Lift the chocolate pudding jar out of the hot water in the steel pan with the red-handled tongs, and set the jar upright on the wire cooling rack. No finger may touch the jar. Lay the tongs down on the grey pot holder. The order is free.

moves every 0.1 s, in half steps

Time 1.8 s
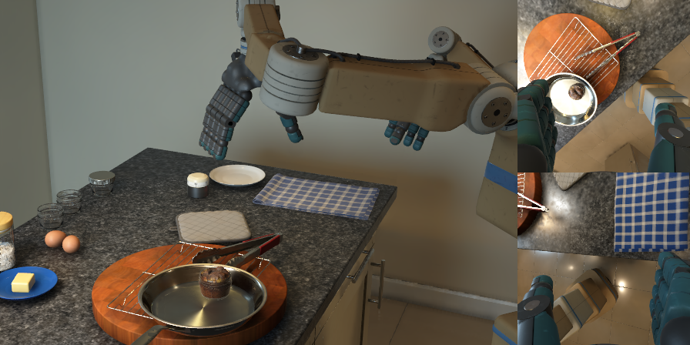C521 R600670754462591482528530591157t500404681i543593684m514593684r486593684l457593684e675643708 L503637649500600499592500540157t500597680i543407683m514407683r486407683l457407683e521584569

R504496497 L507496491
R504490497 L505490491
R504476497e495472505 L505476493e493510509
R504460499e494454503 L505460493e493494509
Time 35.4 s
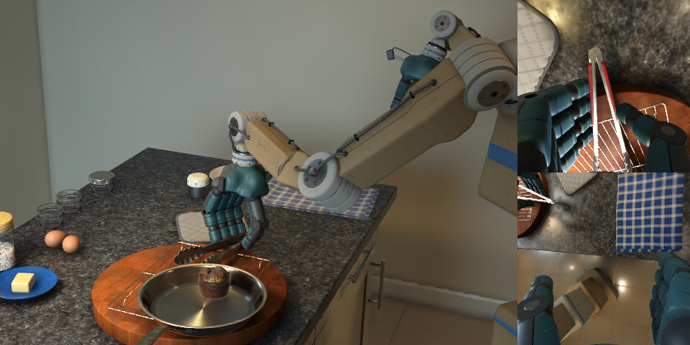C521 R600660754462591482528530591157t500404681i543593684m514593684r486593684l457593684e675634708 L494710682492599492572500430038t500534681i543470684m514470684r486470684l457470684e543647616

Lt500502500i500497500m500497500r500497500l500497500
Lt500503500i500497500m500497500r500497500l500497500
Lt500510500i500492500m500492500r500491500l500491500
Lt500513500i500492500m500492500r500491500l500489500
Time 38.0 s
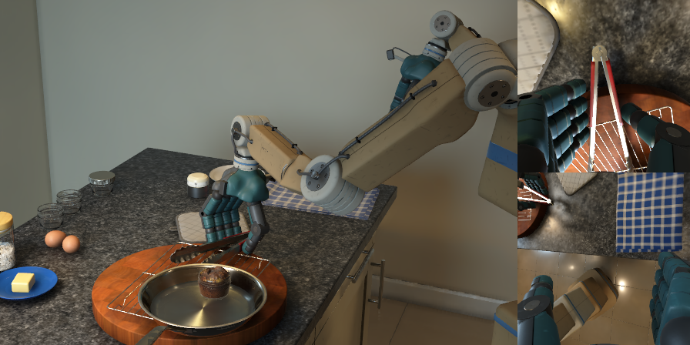C521 R600660754462591482528530591157t500404681i543593684m514593684r486593684l457593684e675634708 L493712682488599492573503432052t500541680i543463683m514463683r486463683l457463683e544649615

Lt500495500i500505500m500505500r500505500l500505500
Lt500501500i500505500m500505500r500505500l500499500
Lt500501500i500505500m500505500r500505500l500499500
Li500505500m500505500r500505500
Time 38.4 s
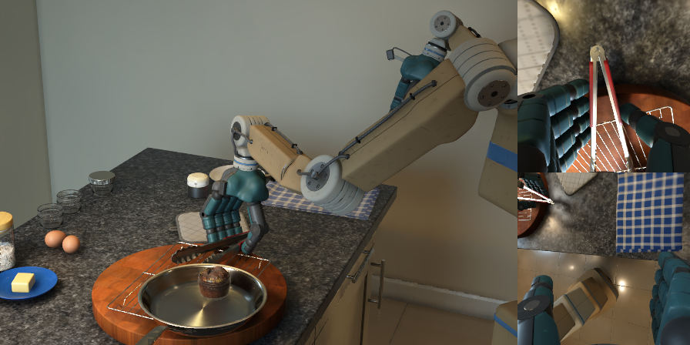C521 R600660754462591482528530591157t500404681i543593684m514593684r486593684l457593684e675634708 L493712682488599492573503432046t500539680i543468684m514468684r486468684l457468684e544649615

Ll500497500
Li500505500m500505500r500505500
Li500505500m500505500r500505500
Li500505500m500505500r500505500
Li500505500m500505500r500505500
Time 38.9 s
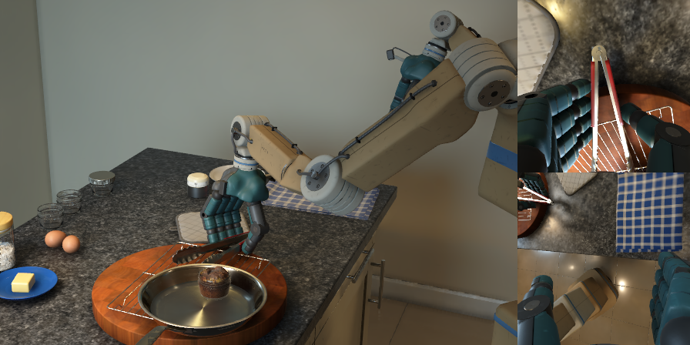C521 R600660754462591482528530591157t500404681i543593684m514593684r486593684l457593684e675634708 L493712682488599492573503431044t500540680i543470684m514470684r486470684l457470684e544649615

Li500506500m500506500r500506500
hold
Li500506500m500506500r500506500
Li500506500m500506500r500506500
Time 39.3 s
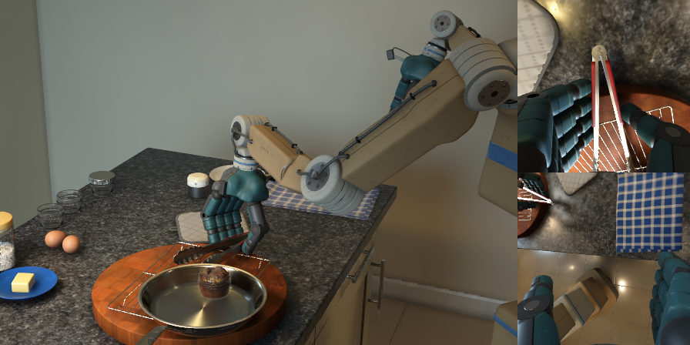C521 R600660754462591482528530591157t500404681i543593684m514593684r486593684l457593684e675634708 L493712682488599492573503431042t500540680i543472684m514472684r486472684l457472684e544649615

hold
Li500506499m500506499r500506499
Li500506499m500506499r500506499
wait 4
Li500502500m500502500r500502500
Lt500491498i500504499m500504499r500504499l500504499
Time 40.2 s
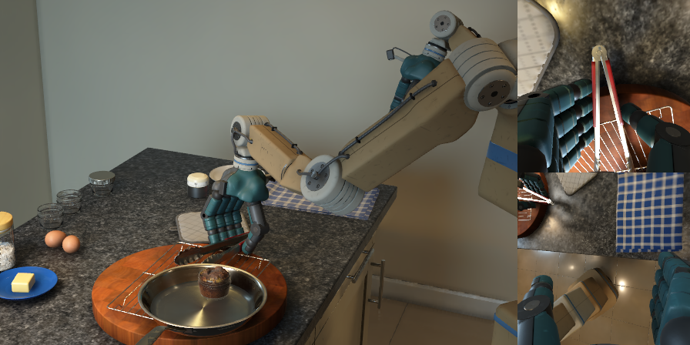C521 R600660754462591482528530591157t500404681i543593684m514593684r486593684l457593684e675634708 L493712682488599492573503432041t500540680i543473684m514473684r486473684l457473684e544649615

Lt500481495i500509497m500509497r500509497l500509497
Lt500473492i500512496m500512496r500512496l500512496
Lt500477493
Lt500481494i500510498m500511498r500510498l500510498
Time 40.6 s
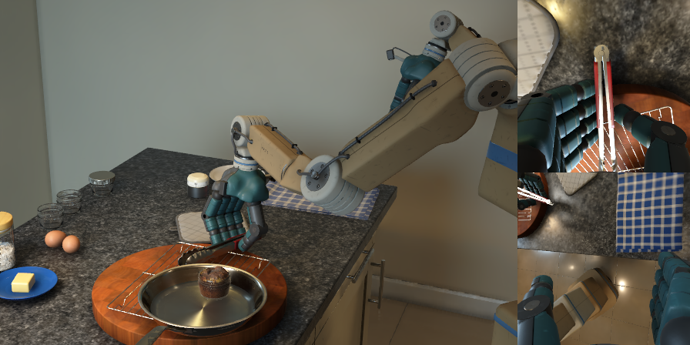C521 R600660754462591482528530591157t500404681i543593684m514593684r486593684l457593684e675634708 L493712682488599492573503432022t500527677i543480682m514480682r486480682l457480682e544649615

Lt500487496i500510498m500510498r500509498l500509498
Lt500489497i500510498m500510498r500510498l500509498
L504494497t500493499i500508498m500508498r500508498l500508498
Lt500495500i500506499m500506499r500506499l500506499
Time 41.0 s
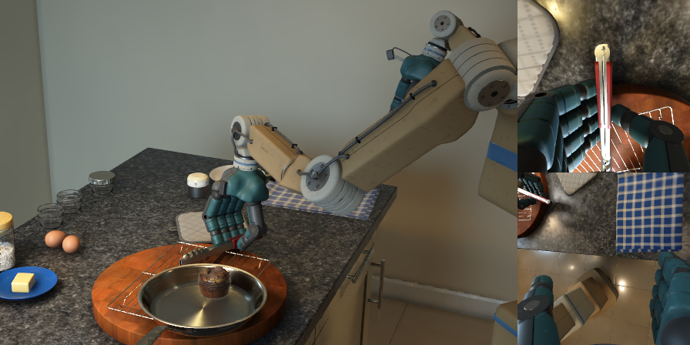C521 R600660754462591482528530591157t500404681i543593684m514593684r486593684l457593684e675634708 L493712682488599492573503432013t500523676i543484682m514484682r486484682l457484682e544649615

Lt500494499
L504492497t500491498i500506499m500506499r500506499l500506499
L508480497504500499500
L512464496506500497500
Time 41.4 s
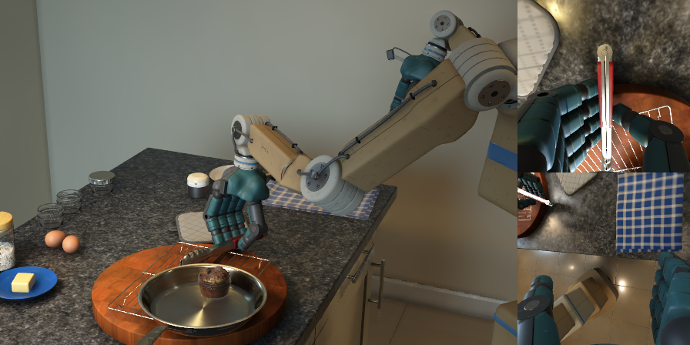C521 R600660754462591482528530591157t500404681i543593684m514593684r486593684l457593684e675634708 L494711682489599493573503432013t500525678i543486682m514486682r486486682l457486682e544649614

L513450494508498497500t500489497i500506498m500506498r500506498l500506498
L517442491509498494500t500486496i500507498m500507498r500507498l500507498
L520440487511498494500t500484495i500508498m500508498r500509497l500508497
L524442484511498494500t500481493i500509497m500509497r500510496l500509496
